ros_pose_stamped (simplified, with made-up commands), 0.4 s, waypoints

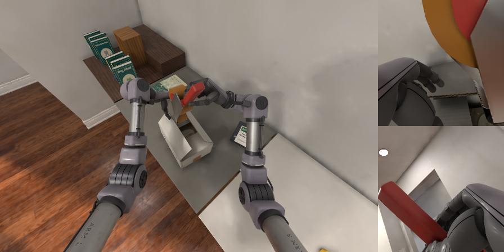R 557 0 401, -47 88 -3, 71 40 57, 15, tips 15 25 124, 21 56 125, 5 55 125, -12 43 55, -28 40 51. L 659 64 202, -23 -40 -89, -75 66 -11, 81, tips 15 1 124, 25 -95 125, 5 -96 125, -15 -96 122, -38 -94 107. Base. Head 0 58. Camera 229 0 747, 53 0 -85, 0 -100 0
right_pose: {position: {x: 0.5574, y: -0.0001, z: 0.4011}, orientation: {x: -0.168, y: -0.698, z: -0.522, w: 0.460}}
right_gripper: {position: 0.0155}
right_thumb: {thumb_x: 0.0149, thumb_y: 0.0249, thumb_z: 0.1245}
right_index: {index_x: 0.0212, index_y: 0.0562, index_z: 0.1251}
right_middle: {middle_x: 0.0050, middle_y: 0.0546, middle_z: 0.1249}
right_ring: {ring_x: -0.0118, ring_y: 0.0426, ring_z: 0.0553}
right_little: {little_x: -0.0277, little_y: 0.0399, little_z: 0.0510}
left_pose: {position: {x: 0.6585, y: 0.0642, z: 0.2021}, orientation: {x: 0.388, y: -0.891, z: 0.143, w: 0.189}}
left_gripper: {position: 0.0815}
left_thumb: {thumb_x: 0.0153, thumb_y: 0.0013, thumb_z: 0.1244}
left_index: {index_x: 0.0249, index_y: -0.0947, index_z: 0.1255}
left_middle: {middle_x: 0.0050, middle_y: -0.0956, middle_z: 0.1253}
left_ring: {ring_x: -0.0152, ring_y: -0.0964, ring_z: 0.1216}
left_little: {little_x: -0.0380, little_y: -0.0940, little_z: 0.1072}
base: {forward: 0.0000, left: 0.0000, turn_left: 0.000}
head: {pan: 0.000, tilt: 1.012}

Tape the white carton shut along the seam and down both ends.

right_pose: {position: {x: 0.5594, y: 0.0039, z: 0.3871}, orientation: {x: -0.169, y: -0.699, z: -0.521, w: 0.459}}
right_gripper: {position: 0.0005}
right_thumb: {thumb_x: 0.0179, thumb_y: 0.0668, thumb_z: 0.1056}
right_index: {index_x: 0.0192, index_y: 0.0331, index_z: 0.1138}
right_middle: {middle_x: 0.0050, middle_y: 0.0405, middle_z: 0.1169}
right_ring: {ring_x: -0.0116, ring_y: 0.0426, ring_z: 0.0553}
right_little: {little_x: -0.0275, little_y: 0.0400, little_z: 0.0509}
left_pose: {position: {x: 0.6585, y: 0.0642, z: 0.1721}, orientation: {x: 0.386, y: -0.892, z: 0.142, w: 0.190}}
left_gripper: {position: 0.0816}
left_thumb: {thumb_x: 0.0153, thumb_y: 0.0018, thumb_z: 0.1243}
left_index: {index_x: 0.0251, index_y: -0.0947, index_z: 0.1254}
left_middle: {middle_x: 0.0050, middle_y: -0.0949, middle_z: 0.1253}
left_ring: {ring_x: -0.0152, ring_y: -0.0944, ring_z: 0.1216}
left_little: {little_x: -0.0378, little_y: -0.0943, little_z: 0.1074}
base: {forward: 0.0002, left: 0.0001, turn_left: 0.000}
head: {pan: 0.003, tilt: 1.013}
